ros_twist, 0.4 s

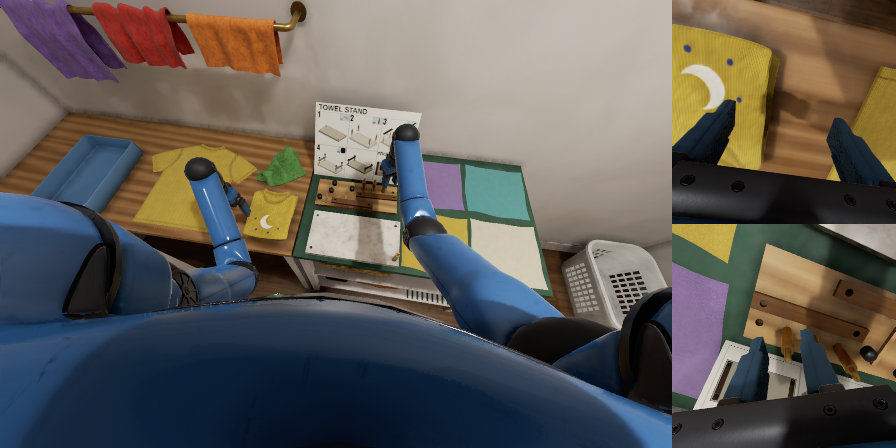R 643 -126 109, -1 0 -100, -50 87 0, 34. L 439 435 106, 0 0 -100, 0 100 0, 94. Base. Head 8 64. Camera 92 8 824, 43 6 -90, 14 -99 0

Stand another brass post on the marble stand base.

right_twist: {linear: {x: 0.041, y: 0.023, z: -0.103}, angular: {x: 0.00, y: 0.00, z: 0.00}}
right_gripper: {position: 0.034}
left_twist: {linear: {x: 0.000, y: 0.000, z: 0.000}, angular: {x: 0.00, y: 0.00, z: 0.00}}
left_gripper: {position: 0.094}
cmd_vel: {linear: {x: 0.000, y: 0.000}, angular: {z: 0.000}}
head: {pan: 0.00, tilt: 0.00}
